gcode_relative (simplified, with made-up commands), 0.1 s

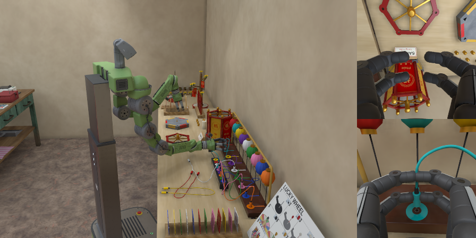R 719 -170 80, 94 -35 1, -35 -94 1, 0, tips 19 -5 128, 18 4 129, -18 10 129, -18 -11 128. L 562 247 233, 29 3 -96, 33 94 13, 21, tips 19 18 131, 18 -18 131, -18 -19 131, -18 19 131. Base. Camera -488 -1856 1019, 41 84 -34, 90 -44 0

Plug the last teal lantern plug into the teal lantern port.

T1 G91 G1 X-0.3 Y0.0 Z-3.1
